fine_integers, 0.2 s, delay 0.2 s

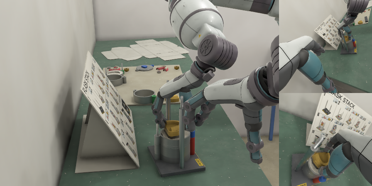R 606 143 124, 1 0 -100, 91 -42 1, 51, tips 22 22 153, 30 93 155, 6 93 154. L 551 502 262, 3 -23 -97, -66 73 -19, 119, tips 22 14 152, 30 -130 154, 6 -130 154. Base. Camera 734 1163 620, -3 -93 -36, -100 4 -4
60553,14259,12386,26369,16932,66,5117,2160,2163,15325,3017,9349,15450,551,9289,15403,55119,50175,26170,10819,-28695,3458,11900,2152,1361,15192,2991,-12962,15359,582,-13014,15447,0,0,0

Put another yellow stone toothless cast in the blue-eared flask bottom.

60487,14211,11583,26381,16944,79,3649,2159,3763,15025,2928,8131,15260,622,8911,15306,55124,50143,26180,10818,-28695,3453,11900,2152,1361,15192,2991,-12960,15360,581,-13013,15447,-8,-7,0
